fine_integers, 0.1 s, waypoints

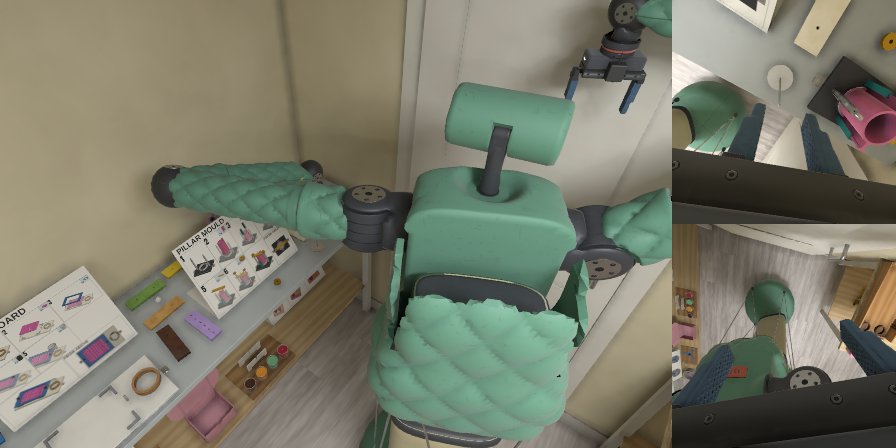R 346 -235 782, 0 0 -100, 0 -100 0, 110. L 517 518 176, 1 1 -100, 99 -16 1, 39. Base. Camera -651 134 1289, 70 18 -69, 21 -98 -4
34637,-23476,78237,31413,7,-26,11000,51709,51844,17585,-23838,-20374,-247,3860,0,0,0

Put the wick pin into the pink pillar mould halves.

34730,-23442,78269,31417,1,-3,11000,50897,51731,17635,-23787,-20533,-80,3860,-7,5,4
